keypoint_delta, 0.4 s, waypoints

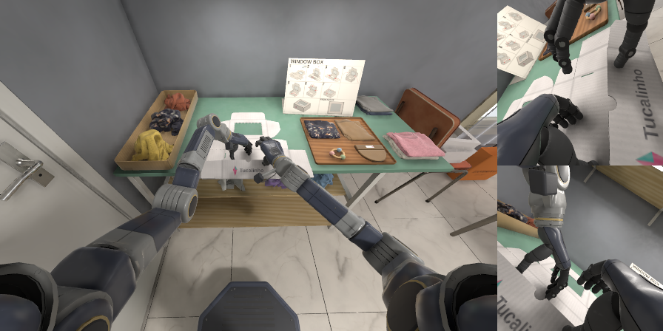R 53 507 511, -21 79 58, -27 -61 74, 65, tips 15 7 124, 21 87 125, 4 88 125, -12 88 122, -28 89 108. L -37 569 563, 0 100 1, -87 1 -50, 66, tips 15 -6 124, 21 -87 125, 4 -87 125, -13 -88 122, -27 -88 110. Base. Head 0 49. Camera 586, 0 75 66, 100 0 0

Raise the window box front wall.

R501503501501502498498496504t500500499i500500500m500501500r500500500 L500507500498499497499501497t500500500i500500500m501499500r500500500l500499500
